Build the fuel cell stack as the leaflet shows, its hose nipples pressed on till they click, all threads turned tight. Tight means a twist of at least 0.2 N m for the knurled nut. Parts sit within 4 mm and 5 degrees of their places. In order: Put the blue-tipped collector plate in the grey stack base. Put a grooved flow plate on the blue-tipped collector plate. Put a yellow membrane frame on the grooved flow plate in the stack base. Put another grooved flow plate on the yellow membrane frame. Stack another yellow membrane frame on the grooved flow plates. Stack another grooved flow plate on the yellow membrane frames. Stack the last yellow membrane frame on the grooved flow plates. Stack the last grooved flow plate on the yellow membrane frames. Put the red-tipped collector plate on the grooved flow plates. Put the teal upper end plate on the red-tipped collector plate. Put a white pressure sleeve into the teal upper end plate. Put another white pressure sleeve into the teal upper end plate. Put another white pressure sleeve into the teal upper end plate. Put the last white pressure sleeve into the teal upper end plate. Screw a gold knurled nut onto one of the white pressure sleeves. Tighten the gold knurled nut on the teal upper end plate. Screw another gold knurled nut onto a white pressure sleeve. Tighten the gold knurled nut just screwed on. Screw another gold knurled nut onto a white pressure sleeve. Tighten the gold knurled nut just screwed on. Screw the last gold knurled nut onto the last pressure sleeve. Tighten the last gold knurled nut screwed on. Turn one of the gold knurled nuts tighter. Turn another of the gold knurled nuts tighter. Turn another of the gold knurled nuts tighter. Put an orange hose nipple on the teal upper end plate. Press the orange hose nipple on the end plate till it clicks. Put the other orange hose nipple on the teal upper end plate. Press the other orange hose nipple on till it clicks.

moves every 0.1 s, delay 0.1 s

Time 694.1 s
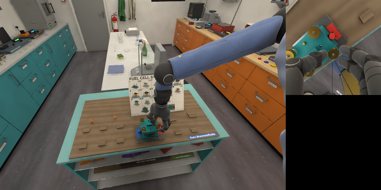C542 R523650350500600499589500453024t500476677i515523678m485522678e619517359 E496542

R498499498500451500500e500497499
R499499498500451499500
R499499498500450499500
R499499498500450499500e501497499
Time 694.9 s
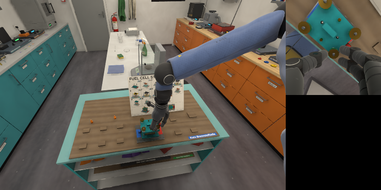C542 R523649350500600500557500582024t500476677i515523678m485522678e618513358 E496542

R499504498500462499500e500500501
R500505499501475499500
R499504499501487500500
R499502499500495500500
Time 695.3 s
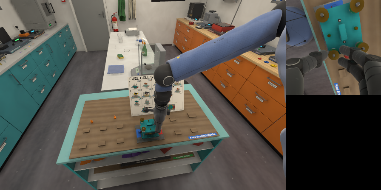C542 R523652350500600500513500599024t500476677i515523678m485522678e616512359 E496542

hold
R499499499500500500500
hold
Rt500506500i500495500m500495500
R498499498500502500500
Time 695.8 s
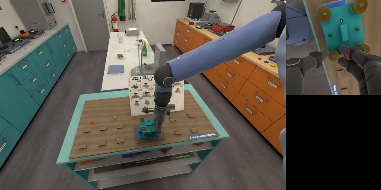C542 R523652350500600500510500599024t500476677i515523678m485522678e616513359 E496542

R498499498500504500500t500506500i500495500m500495500
R499499498500507500500t500500499i500495500m500495500
R499498499500514500500i500499500m500494500
R498499499500526500500t500507497i500496498m500496498
